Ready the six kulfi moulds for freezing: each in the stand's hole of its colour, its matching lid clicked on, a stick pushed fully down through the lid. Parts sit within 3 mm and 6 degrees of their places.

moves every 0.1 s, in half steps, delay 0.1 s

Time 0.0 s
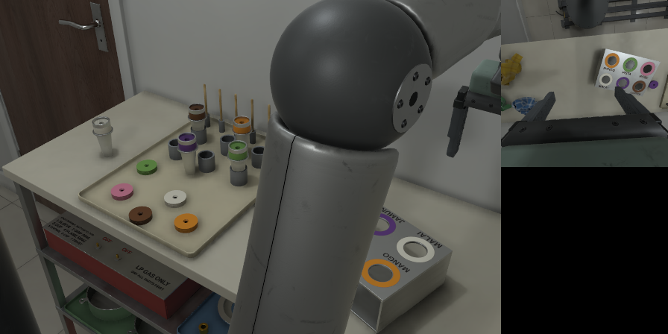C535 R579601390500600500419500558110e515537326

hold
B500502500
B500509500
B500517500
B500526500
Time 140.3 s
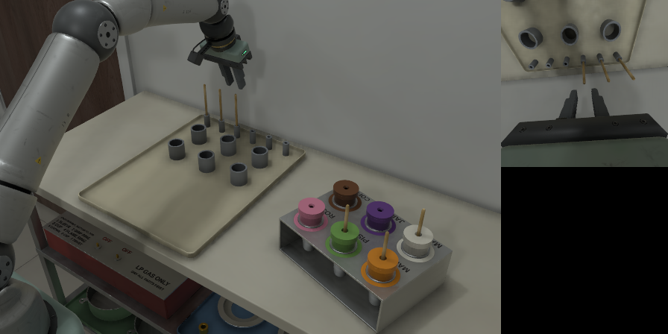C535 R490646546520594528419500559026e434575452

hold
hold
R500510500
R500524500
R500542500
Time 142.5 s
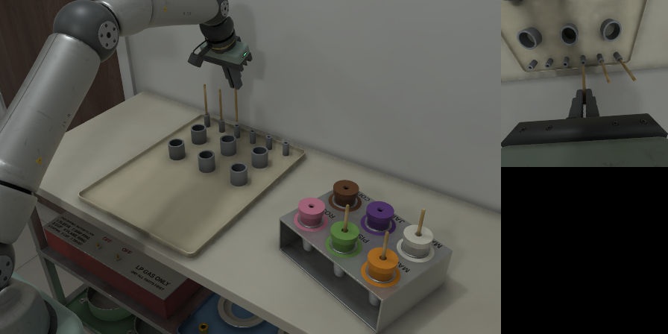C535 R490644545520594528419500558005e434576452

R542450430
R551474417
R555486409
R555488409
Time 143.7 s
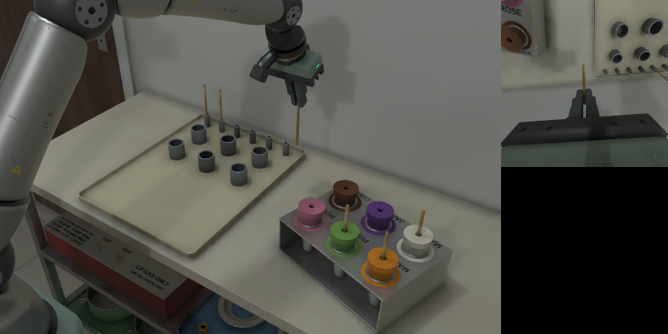C535 R525629488520594528419500558005e443553418

R557488409
R557490409
R557490409
R554488407e519502474
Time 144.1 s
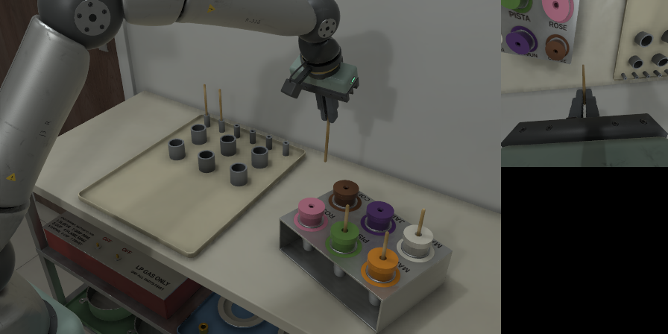C535 R538627467520594528419499558005e448552410

R554488407
R555490409
R554494414
R547502424
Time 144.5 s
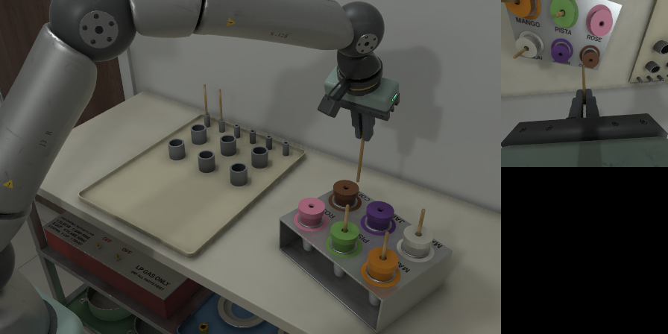C535 R550624447520594528419499558005e453553403

R535510442498500499500
R521514465
R508512485
R503506495
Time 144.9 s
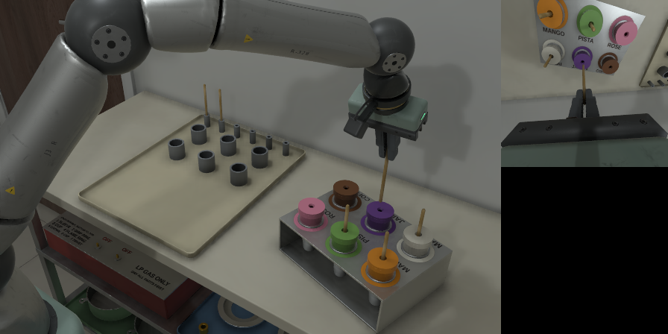C535 R557626436520594527419500558005e458556399

hold
hold
R501512502
R501526504
R499538504
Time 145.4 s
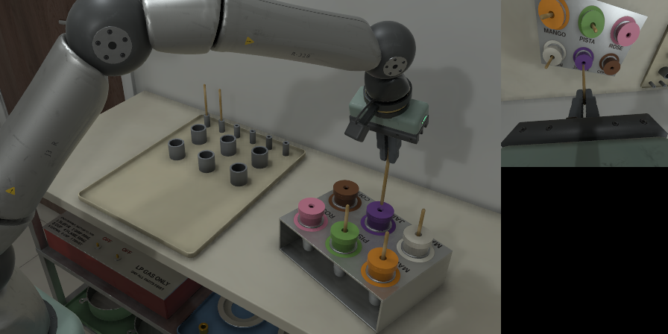C535 R557628435520594527419501558005e459556399

R501544502
R500560500
R500572500
R500560500
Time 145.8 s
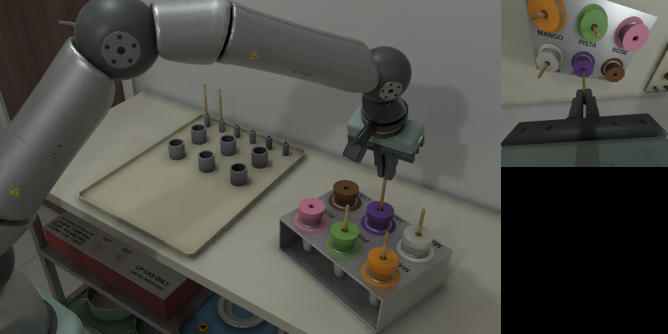C535 R557638436520594527419500558005e461558399

R500538500
R500518500
hold
hold
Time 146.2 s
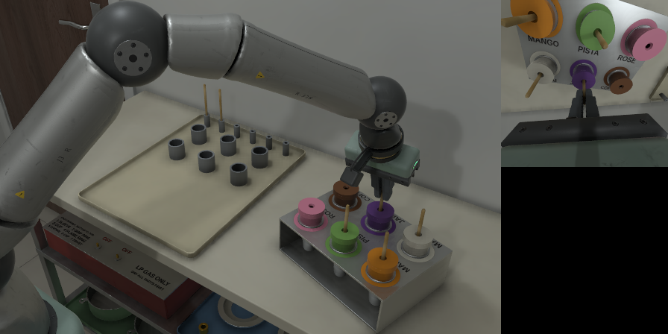C535 R557647436520594527419500558005e463560399

R500500500500500500521
R500496500
R500482500
R500462500
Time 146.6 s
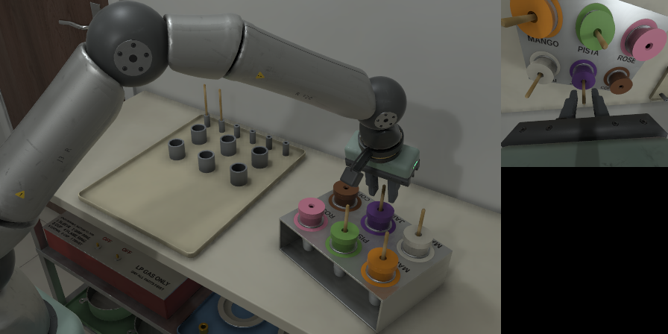C535 R557647436520594527419500558026e463560399

R498434501
R494414508
R476424534
R460452562
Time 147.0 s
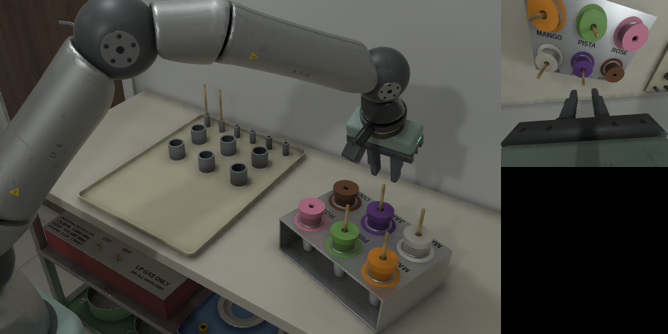C535 R557634437520594527419501558026e459557399

R449482582
R444504587
R443512589
R441512590
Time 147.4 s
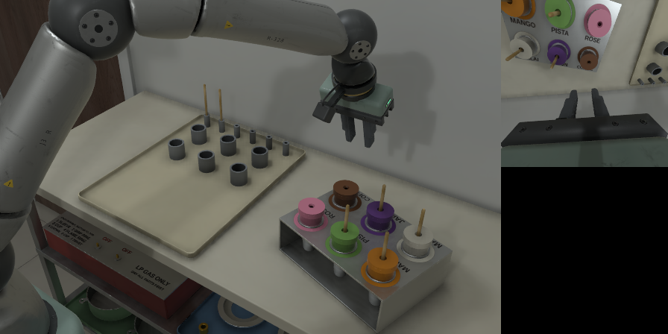C535 R546628453520594527419501558026e452553404

R440512588
R443514589
R441514590
R443512589
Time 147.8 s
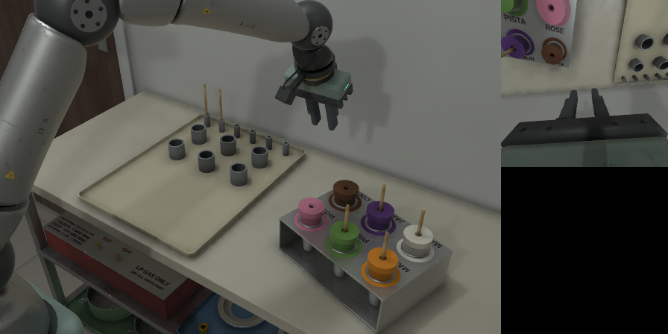C535 R533631473520594527419501558026e446552412

R442512588
R443512589
R441512590
R441512590
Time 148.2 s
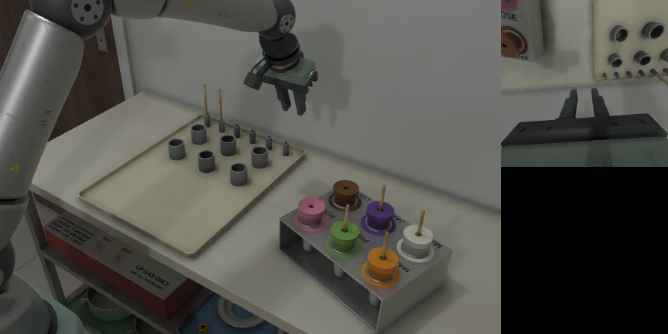C535 R519634493520594527419501559026e441553421

R442512588502500501500
R442512588
R442512588
R441514590
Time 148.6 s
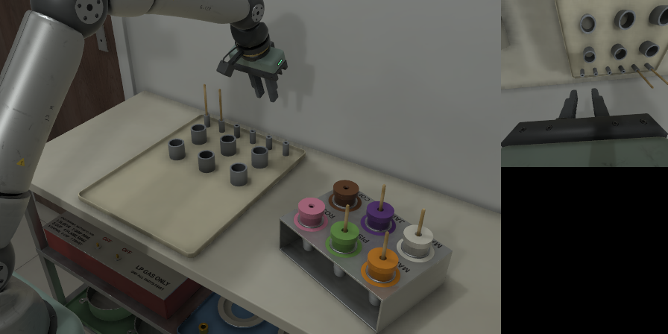C535 R506636513520594528419500559026e438557430

R443514589
R443512589
R443512589
R442514588
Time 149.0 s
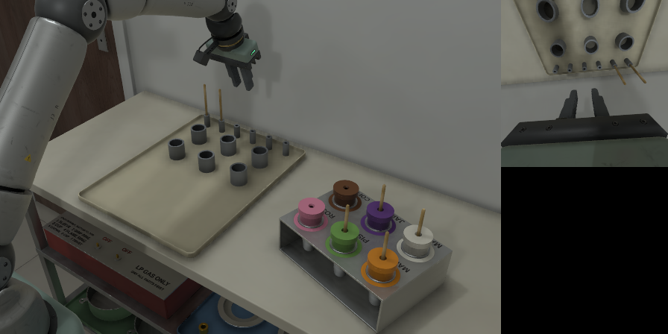C535 R493639533520594528419500559026e433565442

R449520577
R458524562
R474522541
R486518523
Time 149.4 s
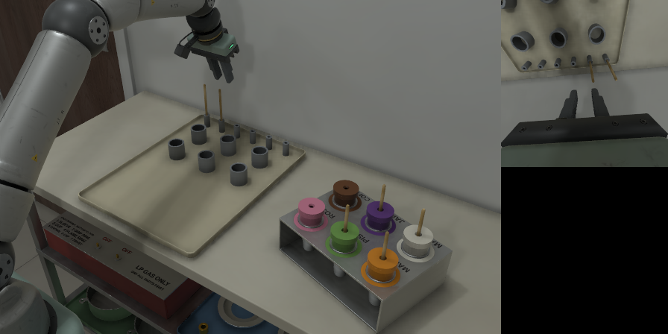C535 R481644550520594528419500559026e430575453

R496510509
R499504502
hold
hold
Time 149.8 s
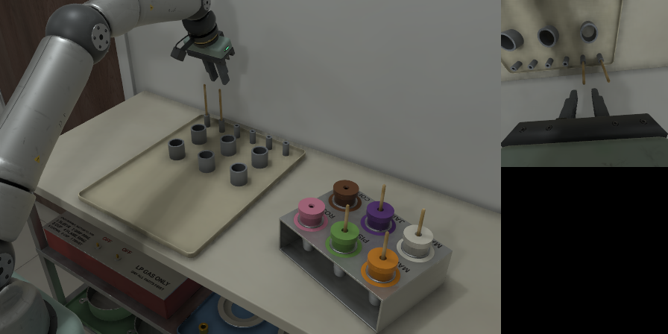C535 R480646553520594528419500559026e430578456

R500512500
R500524500
R500540500
R500548500
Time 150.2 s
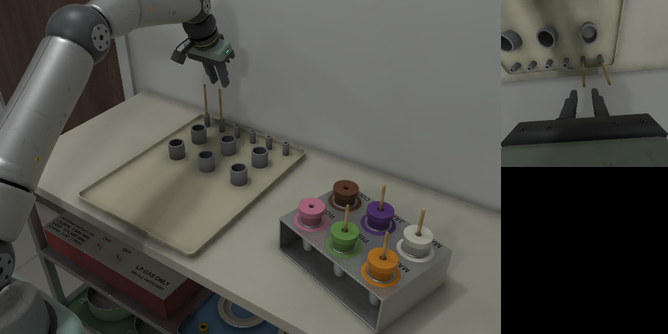C535 R480649553520594528419500559026e430579456

R500544500
R500528500
R500512500
hold
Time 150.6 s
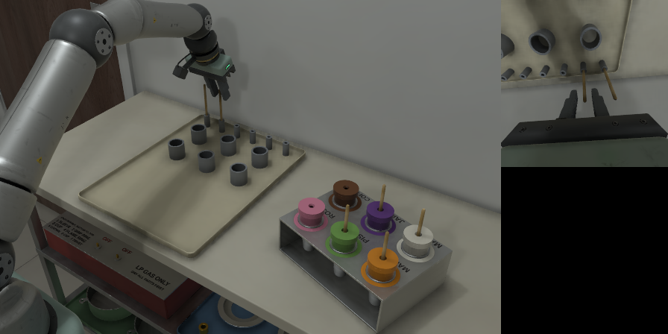C535 R480658553520594528419500558026e430581457

R500500500
hold
R500500500500500500474
hold
hold
